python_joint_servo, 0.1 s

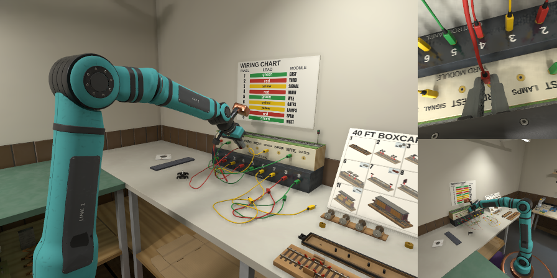R joints 24 6 102 -13 29 18, 781 -347 145, 59 -38 -71, 54 84 0, 11. Camera -335 -447 417, 95 22 -21, 22 -97 0
arm.servo_j([0.417, 0.099, 1.774, -0.233, 0.504, 0.318])
arm.gripper.move(0.011)

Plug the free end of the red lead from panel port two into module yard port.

arm.servo_j([0.419, 0.110, 1.766, -0.233, 0.497, 0.317])
arm.gripper.move(0.000)
